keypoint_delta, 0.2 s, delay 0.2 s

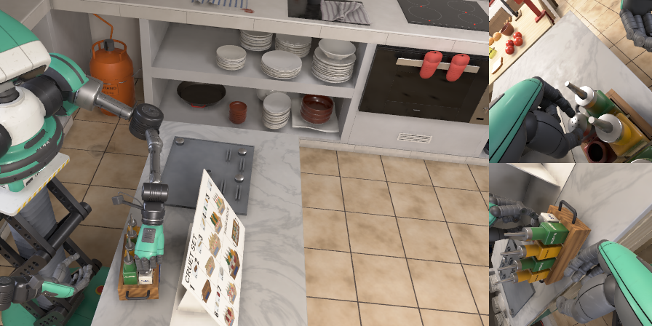R -362 1093 782, 30 7 95, 63 73 -26, 30, tips 15 24 125, 21 70 125, 4 69 125, -12 70 122, -28 72 109. L -188 1110 800, 1 100 1, 7 -1 100, 8, tips 16 -31 123, 16 -65 124, 6 -44 70, -10 -40 62, -21 -39 56. Base. Camera 1232, 6 66 75, 100 -9 0

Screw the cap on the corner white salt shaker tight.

R501500500496497501502504498t500500500m500500500r500500500l500499500 L501493501502501494496501504t499498500i500504499m500500496r500498497l501499497 B500500500
